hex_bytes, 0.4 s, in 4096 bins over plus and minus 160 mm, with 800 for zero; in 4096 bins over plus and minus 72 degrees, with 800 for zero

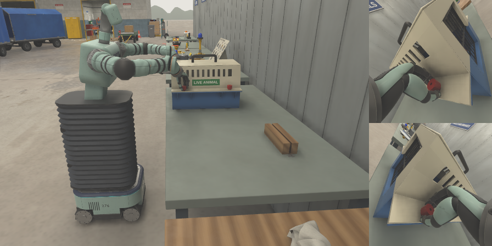R -10 363 1463, 13 98 18, 56 -22 80, 21, tips 11 19 104, 18 53 106, 3 53 105. L -17 363 1800, 17 97 -15, -69 23 69, 22, tips 13 -23 104, 17 -59 105, 3 -56 105. Base. Camera 507, -1 37 93, 100 2 0

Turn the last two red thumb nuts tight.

81280880E805707C0DED180C7F88058008008008087FC7F37EF7FB8037FB8ECBDDEB17F97C07EC7FE8337EE8008147F7800800800
